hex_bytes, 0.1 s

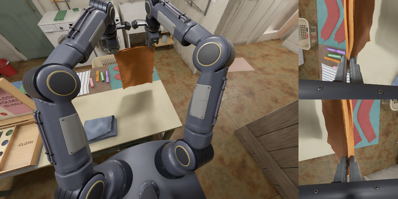R 2 348 624, -11 93 36, -26 -37 89, 4. L -192 348 566, -10 92 37, 26 38 -89, 5. Base. Head -16 56. Camera 1556, 0 83 56, 100 0 0

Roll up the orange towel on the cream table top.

800800800800800800FFF800800800800800800F9B800800800800800
